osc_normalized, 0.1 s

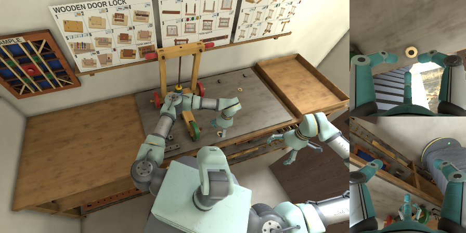R 425 -321 989, 1 0 -100, -71 70 0, 118, tips 0 -67 147, 58 33 147, -58 33 147. L 493 -22 875, 0 0 -100, 75 -66 0, 46, tips 0 31 133, 27 -15 133, -27 -15 133. Base. Camera -96 54 1780, 53 19 -83, 36 -93 2

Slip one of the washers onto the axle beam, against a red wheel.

[0.000, 0.000, 0.000, 0.000, 0.000, 0.000, -0.66, 0.000, 0.000, 0.000, 0.000, 0.000, 0.000, 0.000, 0.000, 0.000, 0.001, -0.005, -0.004, 0.000, 0.000, 0.000, 0.35, 0.000, 0.000, 0.000, 0.000, 0.000, 0.000, 0.000, 0.000, 0.000, 0.000, 0.000, 0.000]
